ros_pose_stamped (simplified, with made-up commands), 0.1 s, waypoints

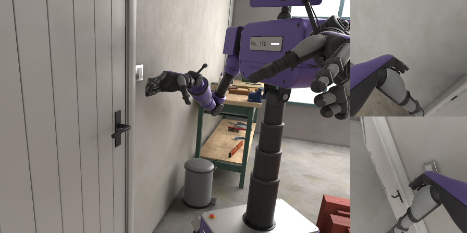R 626 -58 1105, 33 85 -41, 92 -18 35, 168, tips 26 -18 216, 37 182 218, 7 183 219, -22 184 213, -49 181 180. L 618 729 1280, 88 1 -48, 1 -100 -1, 168, tips 26 18 216, 37 -182 218, 7 -183 219, -22 -184 213, -49 -181 180. Camera 1042 1206 1347, -32 -91 -26, -95 32 5
right_pose: {position: {x: 0.6265, y: -0.0585, z: 1.1047}, orientation: {x: -0.586, y: -0.602, z: -0.498, w: 0.214}}
right_gripper: {position: 0.1680}
right_thumb: {thumb_x: 0.0261, thumb_y: -0.0185, thumb_z: 0.2162}
right_index: {index_x: 0.0369, index_y: 0.1823, index_z: 0.2183}
right_middle: {middle_x: 0.0069, middle_y: 0.1831, middle_z: 0.2193}
right_ring: {ring_x: -0.0220, ring_y: 0.1838, ring_z: 0.2128}
right_little: {little_x: -0.0491, little_y: 0.1807, little_z: 0.1800}
left_pose: {position: {x: 0.6177, y: 0.7292, z: 1.2801}, orientation: {x: -0.860, y: -0.001, z: -0.510, w: 0.008}}
left_gripper: {position: 0.1680}
left_thumb: {thumb_x: 0.0263, thumb_y: 0.0185, thumb_z: 0.2162}
left_index: {index_x: 0.0369, index_y: -0.1824, index_z: 0.2183}
left_middle: {middle_x: 0.0070, middle_y: -0.1829, middle_z: 0.2192}
left_ring: {ring_x: -0.0219, ring_y: -0.1840, ring_z: 0.2127}
left_little: {little_x: -0.0491, little_y: -0.1807, little_z: 0.1800}

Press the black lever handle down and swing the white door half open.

left_index: {index_x: 0.0369, index_y: -0.1814, index_z: 0.2183}
left_middle: {middle_x: 0.0070, middle_y: -0.1819, middle_z: 0.2192}
